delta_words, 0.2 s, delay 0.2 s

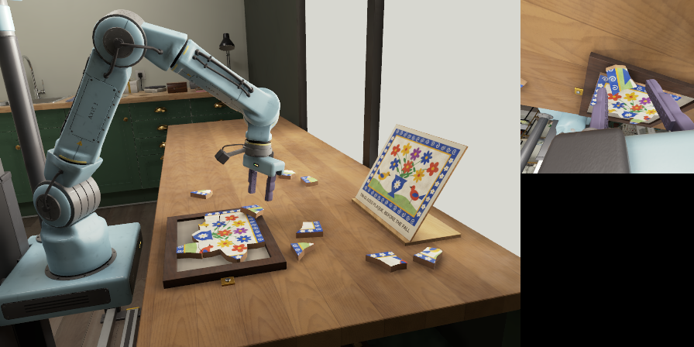R -34 320 880, -15 99 -3, 67 8 -74, 50. Base. Camera 397, -2 30 95, 100 5 0

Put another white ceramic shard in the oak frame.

R left 3 down 25 near 1 tipnear 1 tipleft 5 close 7
